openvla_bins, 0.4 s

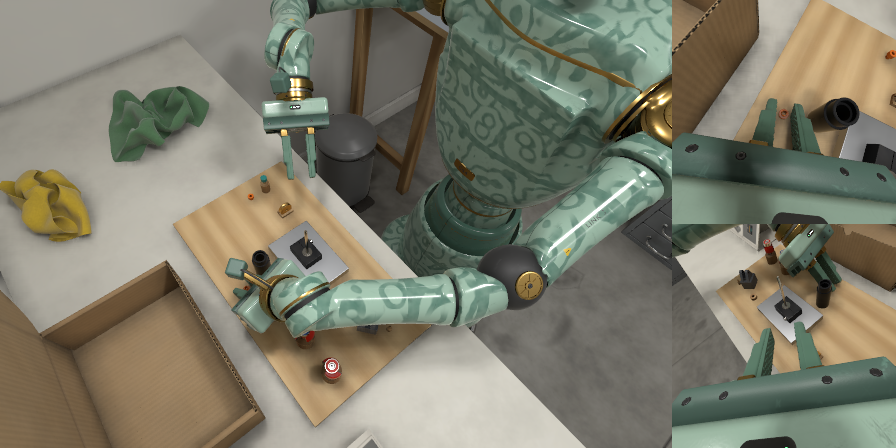R -61 -91 710, 9 99 6, -99 9 -8, 26. L -158 111 710, -58 2 82, 59 -68 43, 19. Base. Camera 697, 2 -52 -85

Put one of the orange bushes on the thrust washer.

128 128 128 128 128 128 61 129 123 120 128 128 128 19 128 128 128
